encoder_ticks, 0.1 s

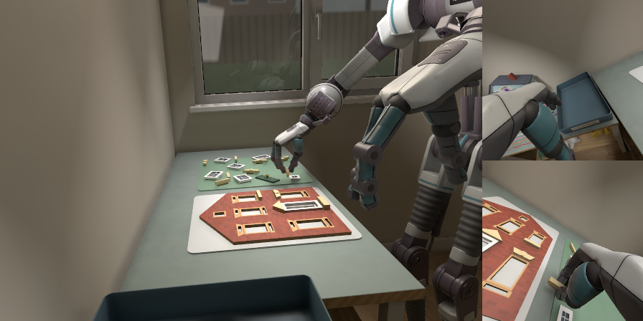R joints 18 55 -44 127 7 -80 77, 485 -264 71, 3 -1 -100, 94 -33 3, 6, tips 22 45 153, 29 71 154, 6 71 154. L joints 32 58 -15 102 52 -73 19, 672 483 282, 0 0 -100, -100 0 0, 119, tips 21 13 152, 30 -130 154, 6 -130 154. Torso joints 568. Base. Camera 977 781 418, -28 -92 -26, -95 30 -5
2251,2670,1543,3493,2129,1133,2926,6,22,45,153,29,71,154,6,71,154,2414,2711,1879,3212,2638,1214,2266,119,21,13,152,30,-130,154,6,-130,154,568,0,0,2048

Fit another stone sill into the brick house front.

2273,2606,1501,3499,2098,1099,2893,0,24,61,148,29,61,151,6,66,152,2411,2710,1877,3209,2638,1216,2265,119,21,13,152,30,-130,154,6,-130,154,570,0,0,2048
